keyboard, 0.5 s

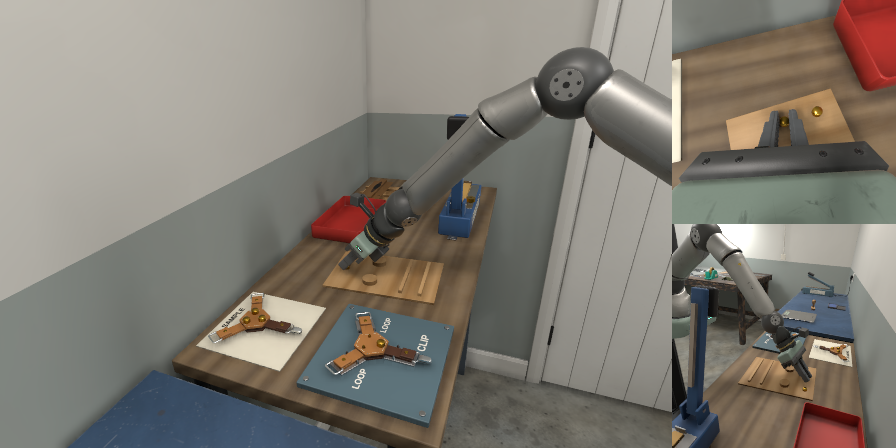R 3 493 862, -55 75 36, 55 -1 84, 14. Base. Camera 516, -2 41 91, 100 5 0

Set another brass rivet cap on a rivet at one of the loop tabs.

> d2 r33 s31 e2 x14
